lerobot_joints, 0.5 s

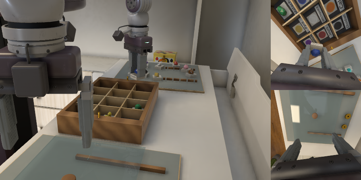R joints 46 46 16 96 0 21 28, 341 -480 171, 0 0 -100, 96 27 0, 94. L joints -25 25 68 73 -2 14 75, 356 51 108, 1 1 -100, -75 67 0, 35. Torso joints 821. Base. Camera 519 -747 361, -19 91 -37, 98 22 2
{"right_j1.pos": 46.1, "right_j2.pos": 46.3, "right_j3.pos": 16.4, "right_j4.pos": 96.0, "right_j5.pos": 0.3, "right_j6.pos": 21.0, "right_j7.pos": 27.9, "right_grip.pos": 100, "left_j1.pos": -25.2, "left_j2.pos": 24.8, "left_j3.pos": 68.2, "left_j4.pos": 72.8, "left_j5.pos": -1.9, "left_j6.pos": 14.0, "left_j7.pos": 75.3, "left_grip.pos": 37, "t1.pos": 820.9, "forward.pos": 0.0, "left.pos": 0.0, "turn_left.pos": 0.0}

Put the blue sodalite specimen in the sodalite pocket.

{"right_j1.pos": 46.0, "right_j2.pos": 46.2, "right_j3.pos": 16.4, "right_j4.pos": 96.1, "right_j5.pos": 0.4, "right_j6.pos": 21.0, "right_j7.pos": 28.0, "right_grip.pos": 100, "left_j1.pos": -43.3, "left_j2.pos": 32.1, "left_j3.pos": 62.2, "left_j4.pos": 65.7, "left_j5.pos": 0.3, "left_j6.pos": 19.8, "left_j7.pos": 53.1, "left_grip.pos": 0, "t1.pos": 820.9, "forward.pos": 0.1, "left.pos": 0.0, "turn_left.pos": 0.0}
